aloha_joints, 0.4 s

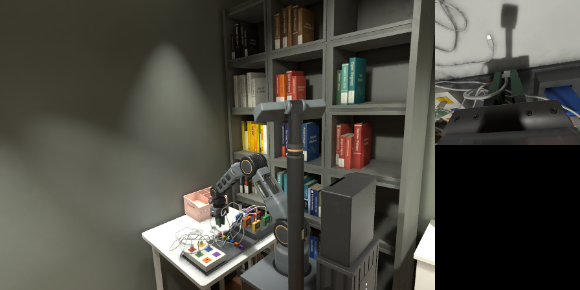R joints 3 33 100 0 48 -2, 533 -22 71, 0 0 -100, -1 -100 0, 15. Torso joints 400. Base. Camera -460 832 762, 74 -65 -18, -67 -74 -6
[0.047, 0.570, 1.738, 0.002, 0.831, -0.041, 0.16, 0.400, 0.000, 0.000, 0.000]

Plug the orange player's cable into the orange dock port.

[0.047, 0.549, 1.813, 0.008, 0.650, -0.046, 0.06, 0.400, 0.000, 0.000, 0.000]
